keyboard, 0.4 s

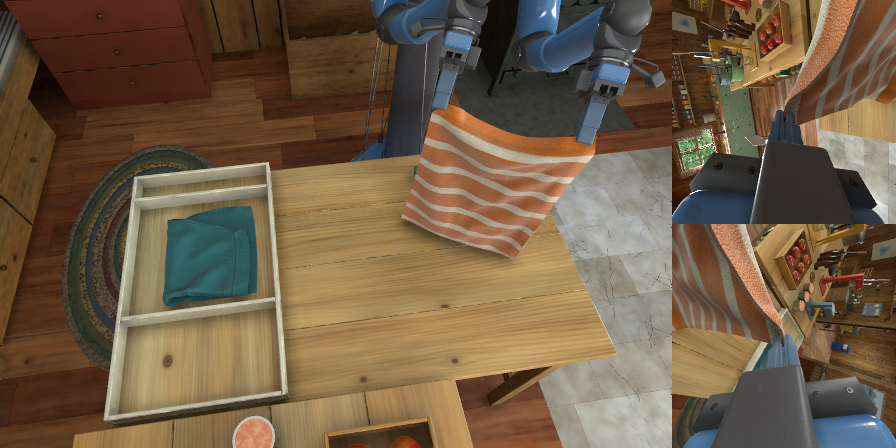R 204 622 669, -27 62 -74, -21 -78 -58, 3. L 461 621 578, -26 62 -74, 21 79 58, 3. Base. Camera 1107, 0 85 53, 100 0 0

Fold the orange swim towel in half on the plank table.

R> a10 f28 s30 i1 l1 x3 L> a11 f28 s30 i1
